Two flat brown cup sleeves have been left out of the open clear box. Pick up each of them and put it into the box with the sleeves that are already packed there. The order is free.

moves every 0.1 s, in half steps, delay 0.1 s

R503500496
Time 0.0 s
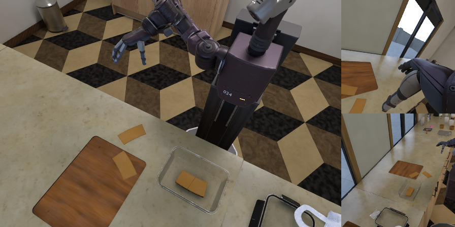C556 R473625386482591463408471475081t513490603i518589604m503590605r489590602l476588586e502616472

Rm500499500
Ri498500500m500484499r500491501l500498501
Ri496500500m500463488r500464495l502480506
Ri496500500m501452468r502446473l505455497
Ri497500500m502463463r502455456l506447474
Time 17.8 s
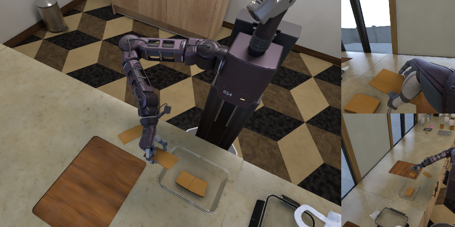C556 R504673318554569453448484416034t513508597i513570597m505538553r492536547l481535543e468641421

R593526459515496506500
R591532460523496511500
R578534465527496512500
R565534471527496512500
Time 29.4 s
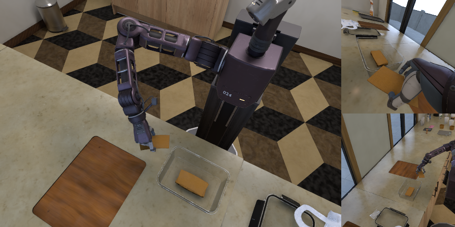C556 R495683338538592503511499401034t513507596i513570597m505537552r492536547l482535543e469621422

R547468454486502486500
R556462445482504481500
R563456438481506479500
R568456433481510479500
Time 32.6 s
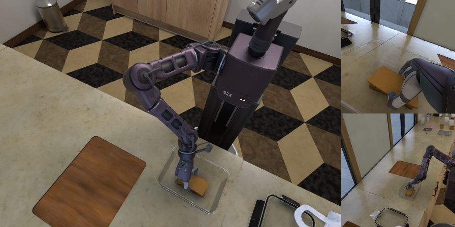C556 R533704306538591481454501411034t513507596i513570597m505537552r492536547l482535543e483622364

hold
hold
R504500501t500506499i500495499
R502496500t500502500i500498500e493510509
R502490500t500499502i500501502e490510513
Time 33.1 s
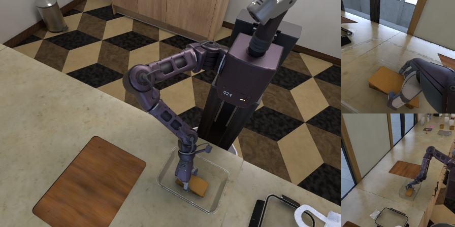C556 R533705306537591481454500411034t514507596i513570597m505537552r492536547l482535543e482625364

R502482502t500497504i500503504e490502515
R504468503t500494507i500504507e490490517
R504454503498500500500t500494506i500505506m500499504r500500501l500500502e487484522
R501434506494500497500t500495504i500506504m500498506r500498505l500499503e481482536
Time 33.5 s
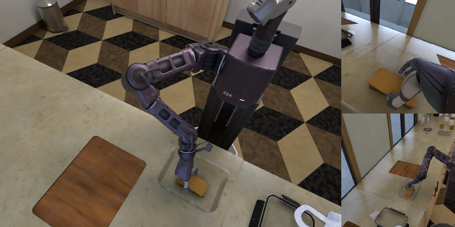C556 R533701306538591481454500411038t514504600i513573601m505537552r492536547l482535543e480625367

R499422510490500497500t499496501i500505501m500498506r500499504l500498505e477480545
R497410518483500493500m500500505l500499503e476478557
R497406524477500493500m500501504r500500502l500500503
R498412528477498491500i500501500m500501503
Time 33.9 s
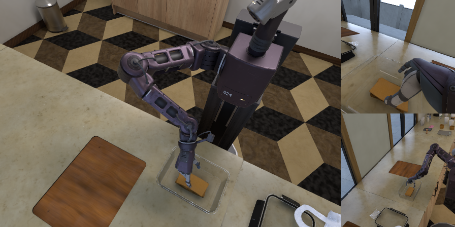C556 R532686308540588475454495411046t513499604i513580604m505535559r492534551l482533547e476621376

R498422530479498491500r500500502
R496442528483500493500r500500502
R497460522488500496500m500500501l501500501
R500480512494500497500r500500502e494494525
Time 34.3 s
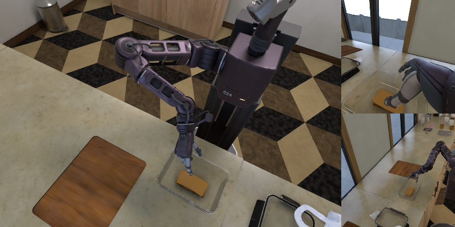C556 R531670313545581462453485413048t513498604i513581604m505536562r492534553l482534549e471619390

hold
R502500500l500499501
hold
hold
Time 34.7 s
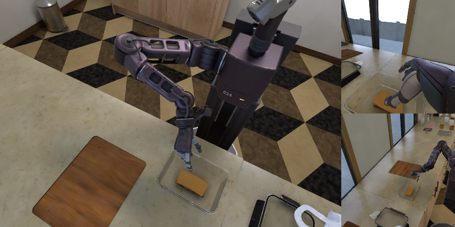C556 R531667315546579460453483413048t513498604i513581604m505536562r492534555l482533550e470618393

hold
hold
hold
hold
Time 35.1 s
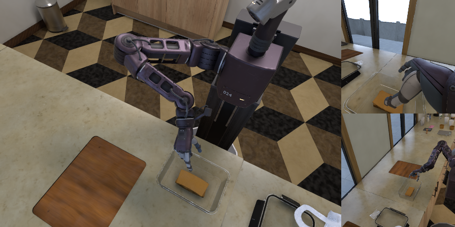C556 R531667315546579460453483413048t513498604i513581604m505536562r492534555l482533550e470618393

hold
hold
hold
hold
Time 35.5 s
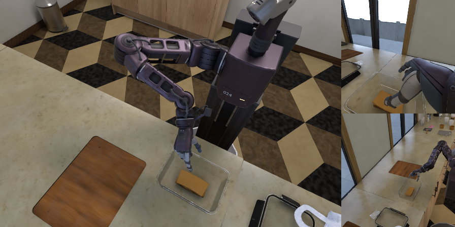C556 R531667315546579460453483413048t513498604i513581604m505536562r492534555l482533550e470618393

done
